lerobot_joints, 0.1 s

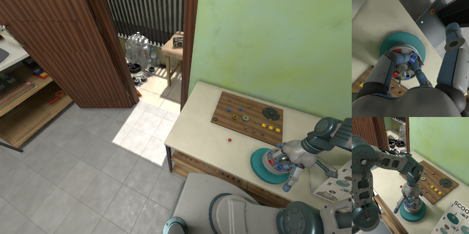R joints 74 -72 5 130 2 53 -96, 351 -178 915, -15 -1 -99, -4 100 0, 10, tips 0 -14 158, 107 0 150, 0 15 158, -107 0 151. Torso joints 582. Base. Camera 5 192 1543, 51 23 -83, 41 -91 0
{"j1.pos": 74.5, "j2.pos": -71.9, "j3.pos": 5.2, "j4.pos": 130.1, "j5.pos": 1.7, "j6.pos": 53.4, "j7.pos": -96.4, "grip.pos": 6, "thumb_x.pos": 0.0, "thumb_y.pos": -14.3, "thumb_z.pos": 157.5, "index_x.pos": 107.1, "index_y.pos": 0.0, "index_z.pos": 150.2, "middle_x.pos": 0.0, "middle_y.pos": 14.6, "middle_z.pos": 157.8, "ring_x.pos": -106.7, "ring_y.pos": 0.0, "ring_z.pos": 150.9, "t1.pos": 582.5, "forward.pos": 0.0, "left.pos": 0.0, "turn_left.pos": 0.0}

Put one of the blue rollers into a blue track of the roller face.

{"j1.pos": 74.4, "j2.pos": -71.8, "j3.pos": 5.7, "j4.pos": 130.3, "j5.pos": 1.7, "j6.pos": 52.6, "j7.pos": -96.4, "grip.pos": 0, "thumb_x.pos": 0.0, "thumb_y.pos": -9.8, "thumb_z.pos": 155.6, "index_x.pos": 107.2, "index_y.pos": 0.0, "index_z.pos": 150.1, "middle_x.pos": 0.0, "middle_y.pos": 7.1, "middle_z.pos": 153.9, "ring_x.pos": -106.6, "ring_y.pos": 0.0, "ring_z.pos": 151.0, "t1.pos": 582.5, "forward.pos": 0.0, "left.pos": 0.0, "turn_left.pos": 0.0}
